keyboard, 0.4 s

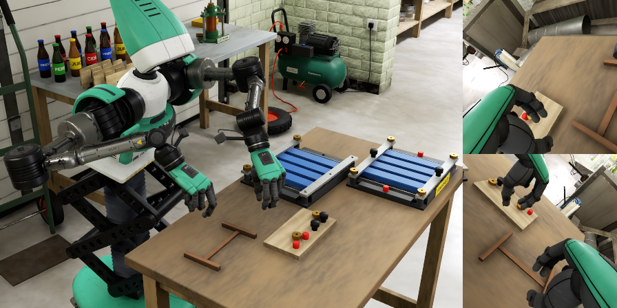R -88 834 1321, 1 100 1, 90 -1 -44, 28, tips 15 25 124, 23 69 126, 6 68 125, -10 41 66, -21 39 59. L 83 836 1368, 0 100 1, -44 -1 90, 28, tips 15 -25 125, 24 -68 125, 6 -68 125, -10 -40 66, -22 -39 59. Base. Camera 940, 0 45 89, 100 0 0

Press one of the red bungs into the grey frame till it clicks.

R> x1 B 56 5 0.1
